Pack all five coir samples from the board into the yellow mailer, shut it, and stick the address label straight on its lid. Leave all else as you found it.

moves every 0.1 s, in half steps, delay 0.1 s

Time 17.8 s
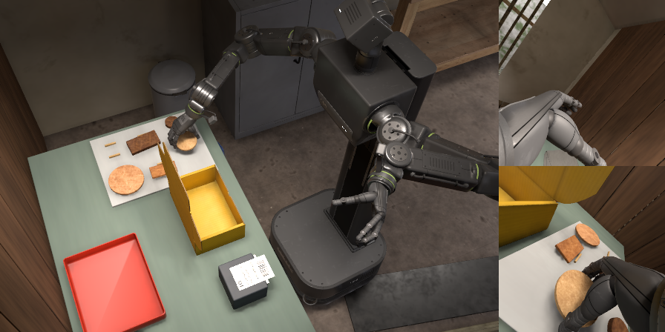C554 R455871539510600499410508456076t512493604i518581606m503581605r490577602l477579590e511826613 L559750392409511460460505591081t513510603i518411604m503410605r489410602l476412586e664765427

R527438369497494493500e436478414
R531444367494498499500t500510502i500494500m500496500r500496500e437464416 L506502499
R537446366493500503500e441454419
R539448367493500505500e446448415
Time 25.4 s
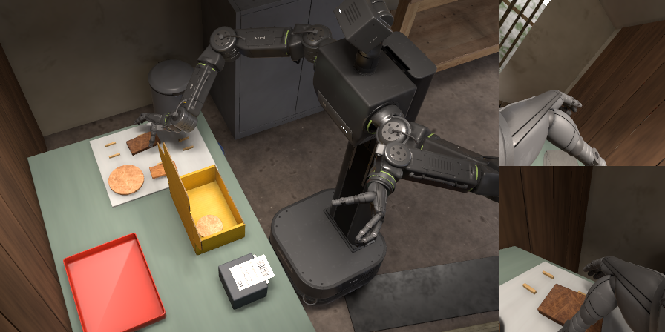C554 R419870547446582479449488585081t513484601i518594602m503594603r490595600l476593582e493807593 L559750392409511460460505591081t513510603i518411604m503410605r489410602l476412586e664766427

R502498500t500501500m500499500
Ri499499501m500487501r500493502l500498501
Rt500503501i497497501m500461492r500465499l501481507
Rt500503502i496496502m501449472r501443478l504454501
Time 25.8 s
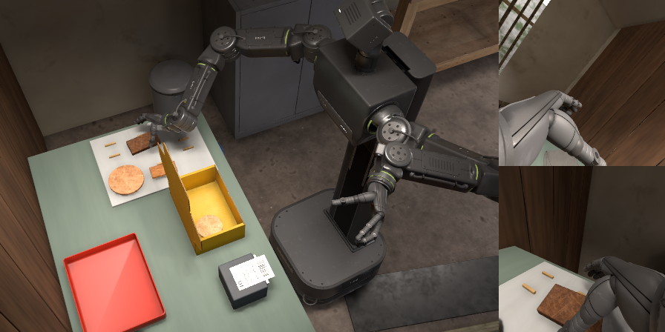C554 R418870547446582479449488585081t513486601i517594602m503585604r490589601l476590584e493807593 L559750392409511460460505591081t513510603i518411604m503410605r489410602l476412586e664766427

Rt500504502m502461461r502453460l506445477
Ri498498501r501477460l504464463
Rl501487470
Rm500499495l500499486
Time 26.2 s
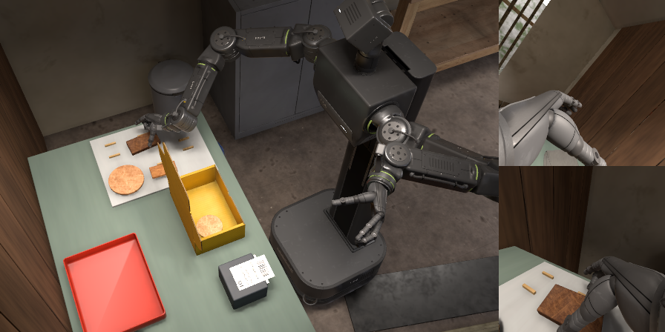C554 R418870547446582479449488585061t513489603i513590604m505537565r491534561l482533559e493807593 L559750392409511460460505591081t513510603i518411604m503410605r489410602l476412586e664766427

Rr501499497
R504510499t500504501i500495501r500500498l501500497
R500528498498500500500r500500499
R499544496498502498500t500504501i500496501
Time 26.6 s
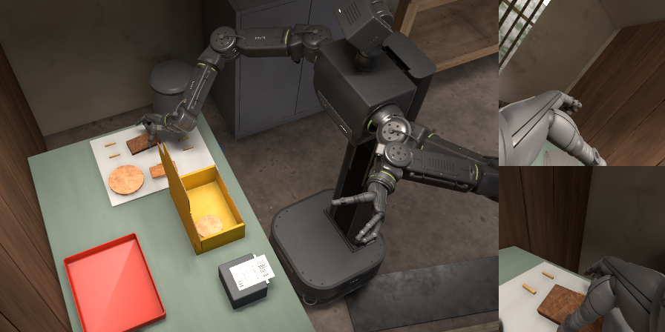C554 R418871547446582479449488585057t513492604i513586605m505537562r492534556l482532550e494808593 L559750392409511460460505591081t513510603i518411604m503410605r489410602l476412586e664766427

R497552495496502497500t500506500i500493500
R499544496t499506500
R502528498i499495500
Rt500505500i500494500
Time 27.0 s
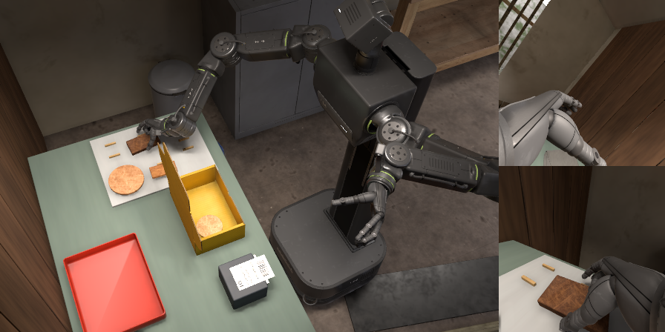C554 R417878546447582479449490585046t513499605i513578605m505537562r491534555l482532550e494811589 L559750392409511460460505591081t513510603i518411604m503410605r489410602l476412586e664766427

R504504501t500505500i500494500
Rt500505500i500495500
Rt500504500i500494500
Rt500504500i500494500
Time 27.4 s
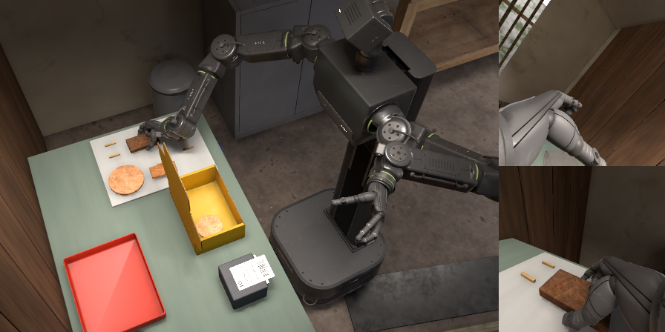C554 R417879547447582479449490585037t513504604i513572605m505537562r491534555l482532550e494812589 L559750392409511460460505591081t513510603i518411604m503410605r489410602l476412586e664766427

Rt500499500i500499500
Rt500506500i500493500r500500499
Rt501514500i501486499m501500497r500500498l500500498
Rt502519499i502482498r500500497l501500498
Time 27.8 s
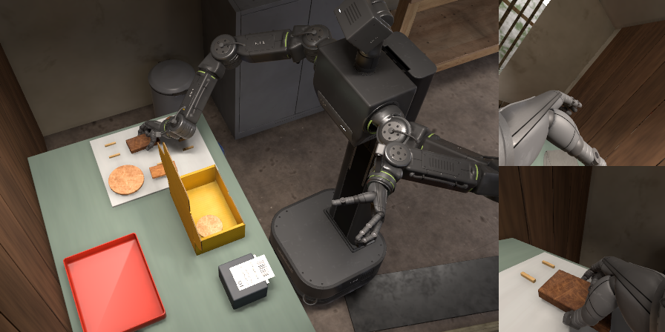C554 R417879547447582479449490585035t512505604i512569605m505537562r491534555l482532550e494812589 L559750392409511460460505591081t513510603i518411604m503410605r489410602l476412586e664766427

R504500499l501500498
Rt501520498i502481497m500500497r500500498l501501498
Rr500500498l501500498
Rm500500497r500500498l500500498
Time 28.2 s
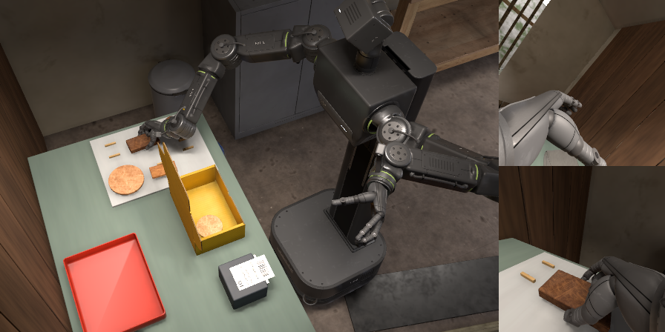C554 R417879547447582479449490585032t513507605i513568605m506537558r492534552l483533547e494812589 L559750392409511460460505591081t513510603i518411604m503410605r489410602l476412586e664766427

Rm500500497r500500498l500500498
hold
R506490501500496500500m500500498r500500498l500501498
R512470502498488498500e500478524
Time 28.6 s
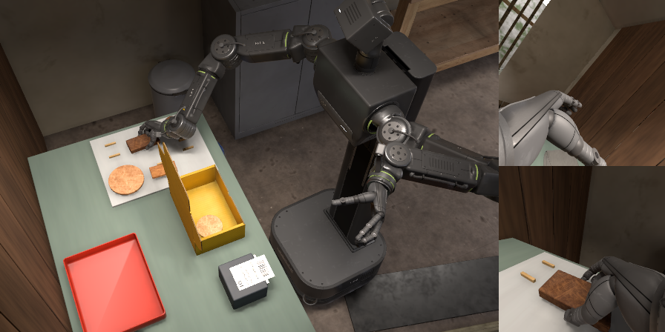C554 R417879547447582479449490585032t513508605i513567605m506537555r492533550l482533545e494812589 L559750392409511460460505591081t513510603i518411604m503410605r489410602l476412586e664766427

R521448506497476493500
R535428506493466491500t502518498m500501499r500501499l500501499
R552426503494458489500
R574440495492452490500
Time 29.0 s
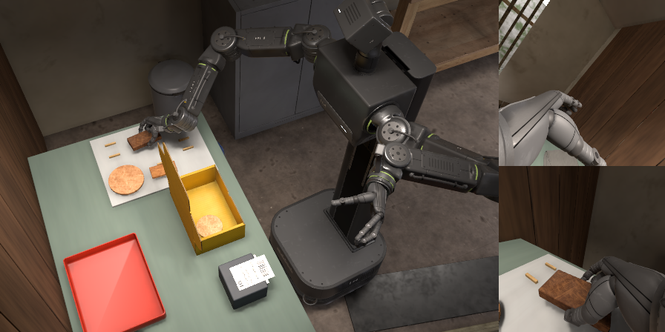C554 R421872547453584471438493578032t513508605i513567605m506538553r492534548l482534543e495805600 L559750392409511460460505592081t513510603i518411604m503410605r489410602l476412586e664765427

R588456485491450492500
R596466476491450494500i501482497r500501499
R596468462490450496500e530476560
R595468445488450498500
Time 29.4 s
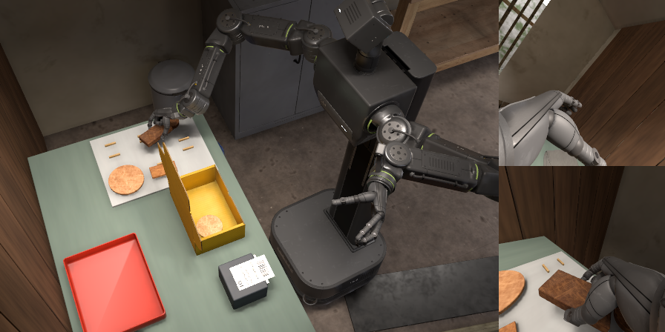C554 R434865545466584457420499560032t513508605i513567605m506538553r492535548l482535543e501800613 L559749392409511460460505591081t513510603i518411604m503410605r489410602l476412586e664766427

R592468429488450500500
R587468410490450500500
R577468394489452502500
R572470381489452504500e481500470
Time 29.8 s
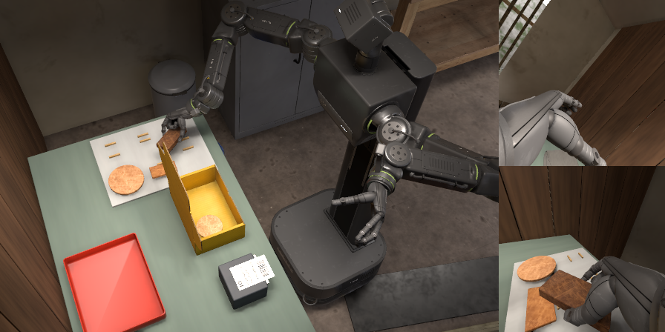C554 R448860534480581445407502537032t513508605i512567605m506538553r492535547l482535543e502799616 L559749392409511460460505591081t513510603i518411604m503410605r489410602l476412586e664766427

R566472376491456505500e473500457
R563474371491458505500e468500442
R559476368493458505500
R558480368495460505500
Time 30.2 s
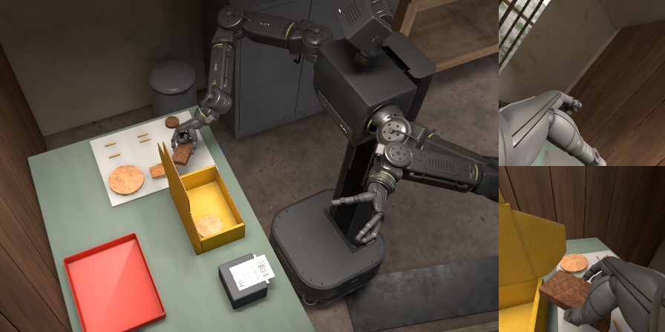C554 R458855514492578438401501514032t513508605i512567605m506538553r492535547l482535543e497799607 L559750392409511460460505591081t513510603i518411604m503410605r489410602l476412586e664766427

R556484366497458506500
R556488364499460504500e467500407
R554494363502458502500e469492397
R551500361504458501500
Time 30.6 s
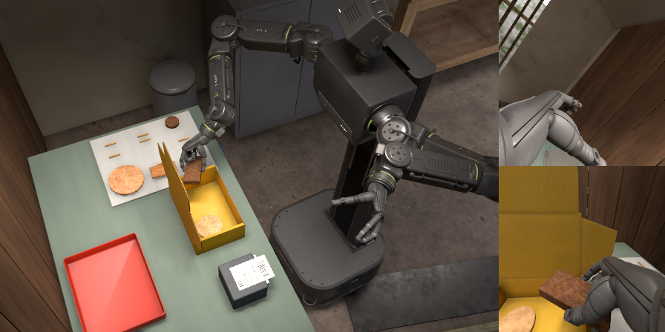C554 R467853493504577436400499492032t513508605i512567605m506538553r492535547l482535543e492800593 L559750392409511460460505591081t513510603i518411604m503410605r489410602l476412586e664766427

R548508362509456497500
R546512362511456496500
R539534381513462494500e494490381
R529570414511474496500e503516401
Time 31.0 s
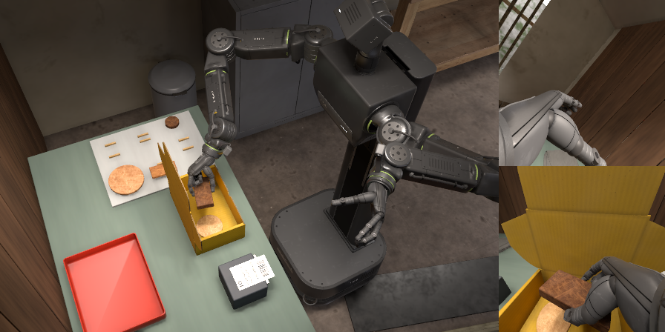C554 R475855472520580443405501468032t513508605i512567605m506538553r492535547l482535543e490798574 L559750392409511460460505591081t513510603i518411604m503410605r489410602l476412586e664766427

R517602450507486497500e510546431
R508622477
R505616493
R504596501
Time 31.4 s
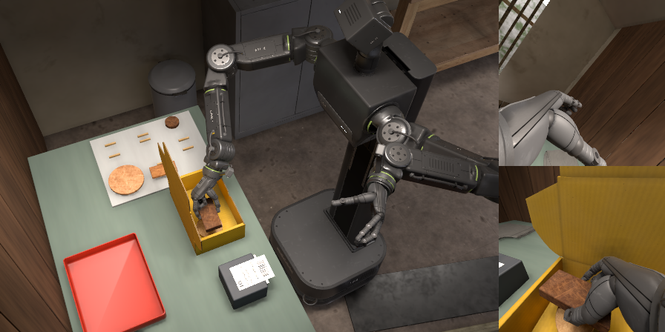C554 R478869463526581448408504460032t513508605i512567605m506538553r492535547l482535543e492806564 L559750392409511460460505591081t513510603i518411604m503410605r489410602l476412586e664766427

R504568503
Rt500518498r500501499
hold
hold
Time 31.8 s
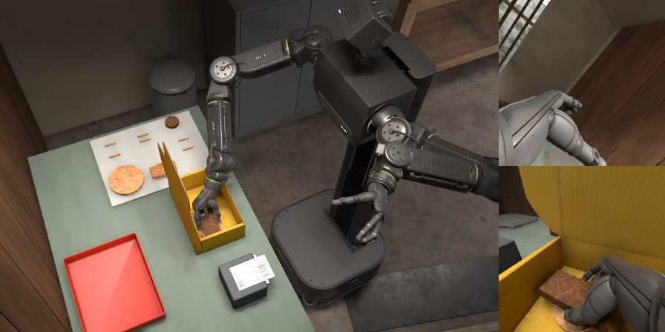C554 R478880463526581448408504460032t513508605i512567605m506538553r492536547l482535543e493812563 L559750392409511460460505592081t513510603i518411604m503410605r489410602l476412586e664766427

hold
Rt500514499i501486498
Rt500505500i500495500
Rt500499500i500501500
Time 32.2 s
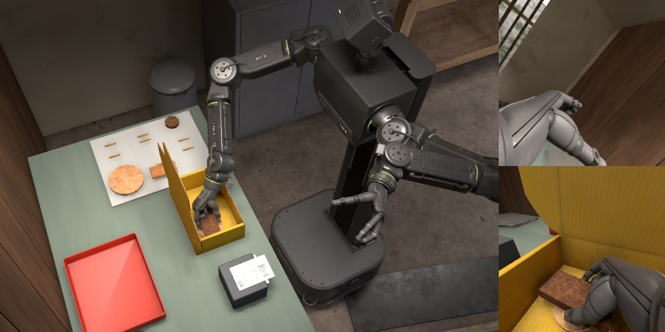C554 R478880463526581448408504460033t512507605i512567605m506538553r492536547l482535543e493813563 L559750392409511460460505592081t513510603i518411604m503410605r489410602l476412586e664766427

Rt500499500i500501500
Rt500499500i500502500
Rt500499500i500502500
Rt500495500i500507500m500500501r500499501l500500501
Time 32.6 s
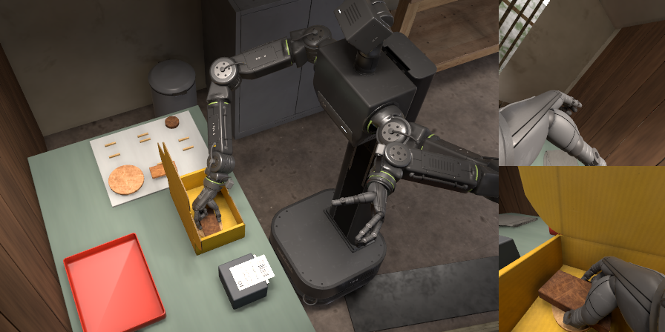C554 R478880463526581448408504460037t512504605i512570605m506538553r492536547l482535543e493813563 L559750392409511460460505592081t513510603i518411604m503410605r489410602l476412586e664766427

Rt500489500i500512500m500499504r500497503l501498503
Rt501486498i501515499m500498506r500499506l500499505
Ri501512498m500499506r500499506l500499504
Rm500500505r499501507l500499503
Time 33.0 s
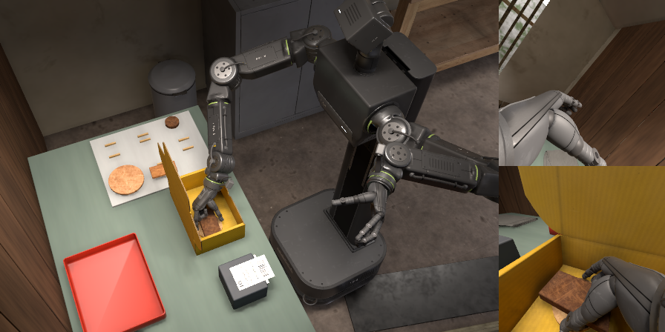C554 R478880463526581448408504460056t513492604i513586605m506536558r492534551l482533547e493813563 L559750392409511460460505592081t513510603i518411604m503410605r489410602l476412586e664766427

Rr499501507l500500504
Rr500501506l501500504
Rr500500504l501501504
Rm500500501r500500502
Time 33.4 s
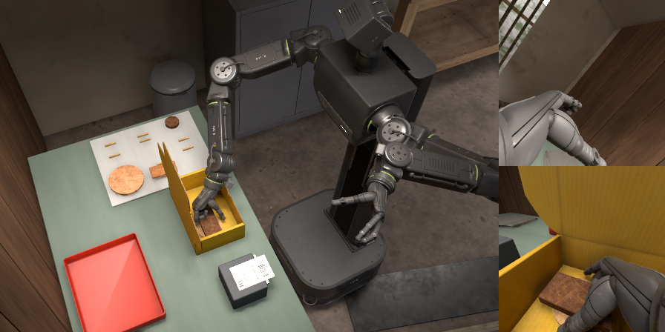C554 R478880463526581448408504460061t513489603i513589604m506537562r491534559l482533551e493812563 L559750392409511460460505592081t513510603i518411604m503410605r489410602l476412586e664766427

Rr500500502l500500501
Rl500500501
Rr500500501
Rr500500499
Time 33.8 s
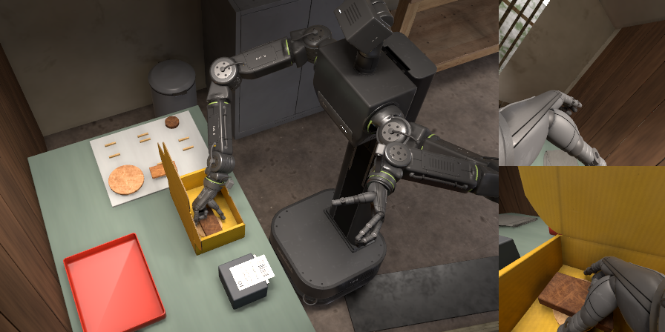C554 R478880463526581448408504460061t513489603i513589604m506537562r491534561l483533553e493812563 L559750392409511460460505592081t513510603i518411604m503410605r489410602l476412586e664766427

hold
Rr500500498l500499498
Rr500500498
Rr500500497
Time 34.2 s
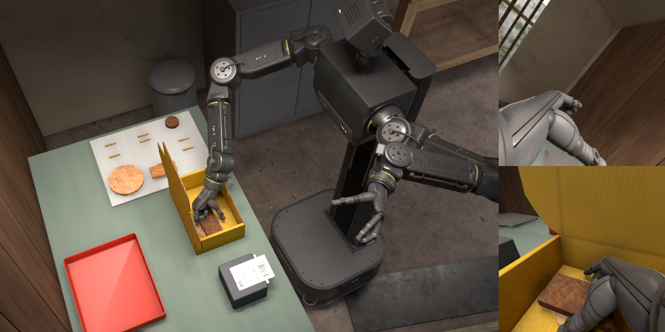C554 R478880463526581448408504460061t513489603i513589604m506537562r491534559l483532552e493812563 L559750392409511460460505592081t513510603i518411604m503410605r489410602l476412586e664766427

Rr500500497l500500498
Rr500500496
Rr500500496l500501499
Rl500501499
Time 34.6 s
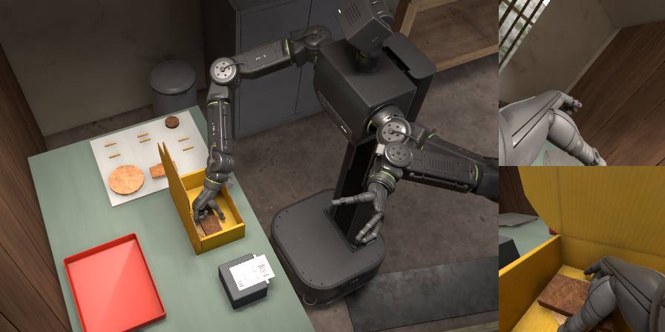C554 R478880463526581448408504460061t513489603i513589604m506537562r491534555l482532550e493812563 L559750392409511460460505592081t513510603i518411604m503410605r489410602l476412586e664766427

hold
hold
hold
Rr501500500l500500501
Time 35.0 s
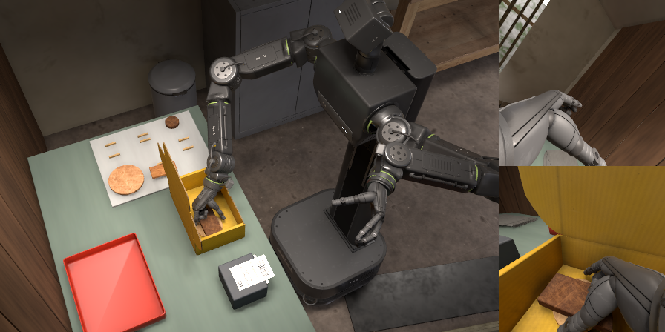C554 R478880463526581448408504460061t513489603i513589604m506537562r491534554l482533549e493812563 L559750392409511460460505592081t513510603i518411604m503410605r489410602l476412586e664766427

Rr501500501
hold
Rr500500501
Rr500500501
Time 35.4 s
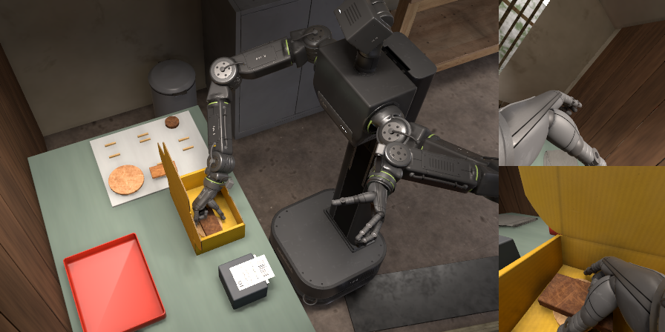C554 R478880463526581448408504460061t513489603i513589604m506537562r492534554l482533550e493812563 L559750392409511460460505592081t513510603i518411604m503410605r489410602l476412586e664766427

hold
Rr499500501
Rr499500501l500499500
hold
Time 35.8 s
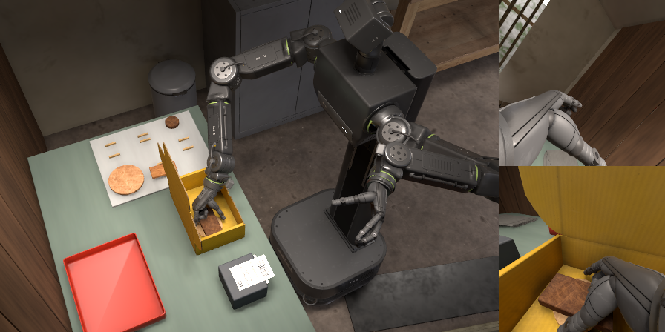C554 R478880463526581448408504460061t513489603i513589604m506537562r492534555l482533550e493812563 L559750392409511460460505592081t513510603i518411604m503410605r489410602l476412586e664766427

Rr500500501
Rl501500500
Rr500501501
hold
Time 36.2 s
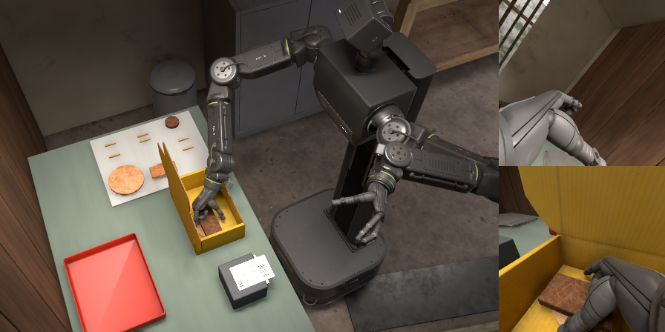C554 R478880463526581448408504460061t513489603i513589604m506537562r492533556l482532550e493812563 L559750392409511460460505592081t513510603i518411604m503410605r489410602l476412586e664766427

hold
hold
hold
hold
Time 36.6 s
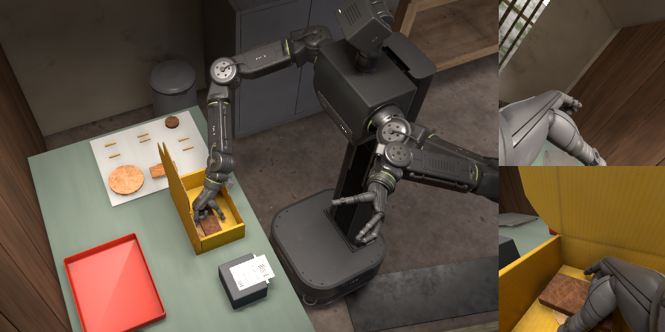C554 R478880463526581448408504460061t513489603i513589604m506537562r491534556l483533550e493812563 L559750392409511460460505592081t513510603i518411604m503410605r489410602l476412586e664766427

hold
hold
hold
hold
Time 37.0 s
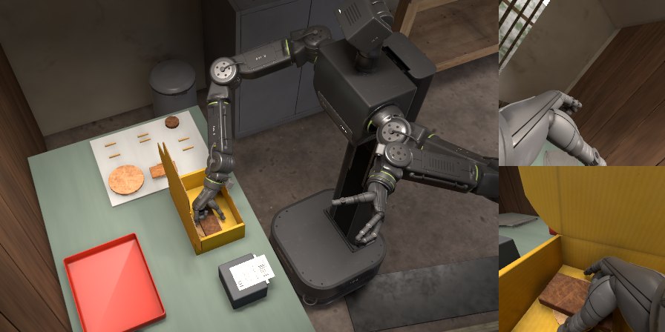C554 R478880463526581448408504460061t513489603i513589604m506537562r491534556l483533550e493812563 L559750392409511460460505592081t513510603i518411604m503410605r489410602l476412586e664766427

Rr500500499l500501500
R504496501
R504474503502498498500
R505446505507494495500e484436499
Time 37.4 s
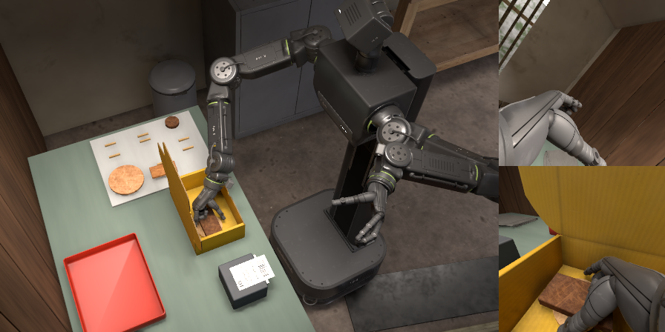C554 R478880463526581448408504460061t513489603i513589604m506537562r491534555l482533550e493812564 L559750392409511460460505592081t513510603i518411604m503410605r489410602l476412586e664766427

R507410507509492493500e479402502
R510386512514488492500l500499500e480376501
R503392531516480499500e483372515
R493410552517470505500
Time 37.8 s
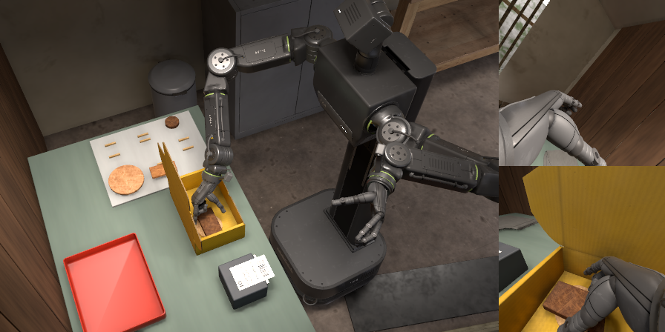C554 R478866465531583453410509456061t513489603i513589604m506537563r491534555l482533550e490795564 L559750392409511460460505591081t513510603i518411604m503410605r489410602l476412586e664766427

R484436570516464513500
R478454579513460518500
R473470585512458522500e502454561
R473480587510456524500e503478574
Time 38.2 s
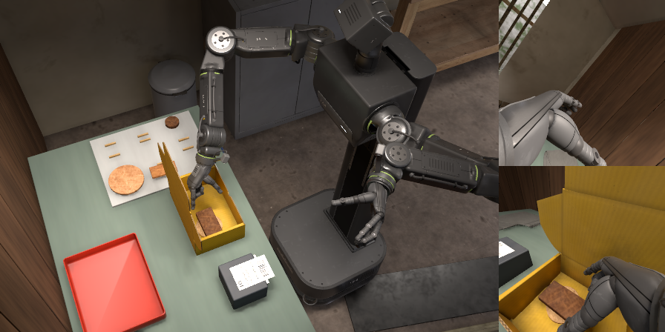C554 R475856475532588466419507441061t513489603i513589604m506537563r492534555l482533550e490782572 L559750392409511460460505592081t513510603i518411604m503410605r489410602l476412586e664766427

R470488588510456526500e504502580
R468494590507458528500e506510580
R468496590507458530500e509510577
R466498591507460532500
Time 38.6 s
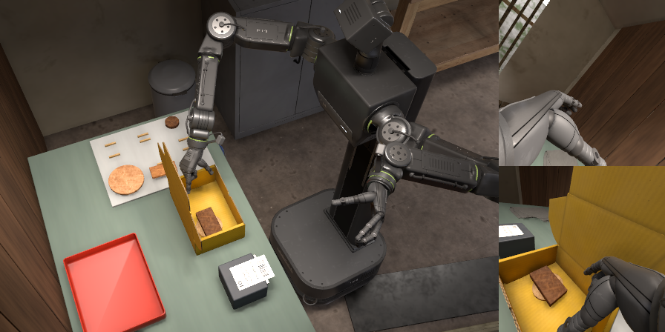C554 R469854490526594477435499424061t513489603i513589604m506537563r492534555l482533550e490781585 L559750392409511460460505592081t513510603i518411604m503410605r489410602l476412586e664766427

R466502591504460533500
R466506591504460533500
R466510591502460535500
R464512589502462535500
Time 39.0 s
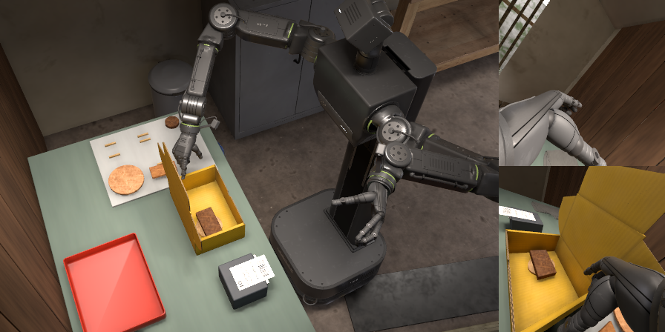C554 R462855504513598483453491412061t513489603i513589604m506537563r492534555l482533550e493785598 L559750392409511460460505592081t513510603i518411604m503410605r489410602l476412586e664766427

R464514589502462537500
R465518585502462537500
R464520577502462537500
R462522565502462535500
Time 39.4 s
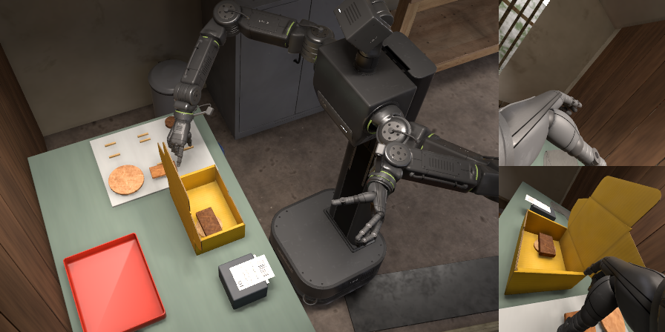C554 R455857518498599484474484405061t513489603i513589604m506537563r492534555l482533550e497792608 L559750392409511460460505592081t513510603i518411604m503410605r489410602l476412586e664766427

R459522548500462535500
R456524529500462535500
R455528504500462535500
R453530480500460535500e484550451
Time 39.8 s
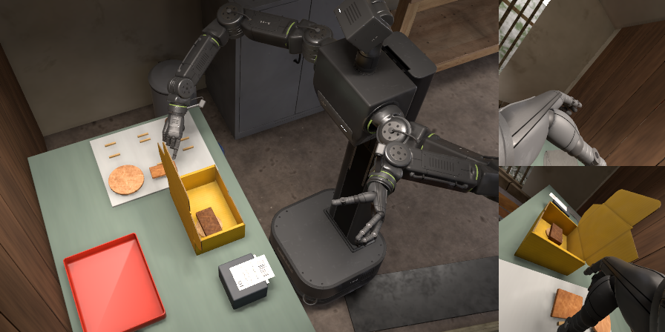C554 R447861526483597482497482402061t513489603i513589604m506537563r492534555l482533550e498799610 L559750392409511460460505592081t513510603i518411604m503410605r489410602l476412586e664766427

R458536464500460535500e479550435
R465542457498462532500
R478544464497466528500
R489540472496474522500
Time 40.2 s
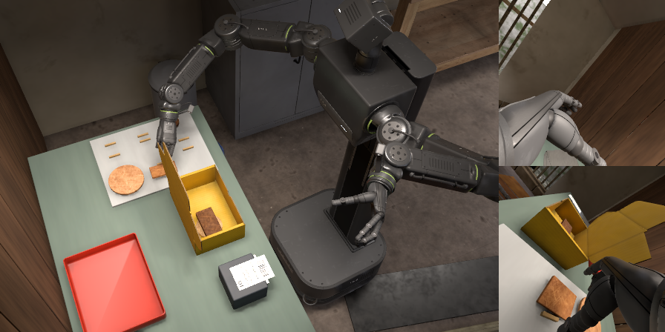C554 R439867521471593477521483404061t513489603i513589604m506537563r492534555l482533550e496806601 L559750392409511460460505591081t513510603i518411604m503410605r489410602l476412586e664766427

R499526484497482516500
hold
R505504497
hold
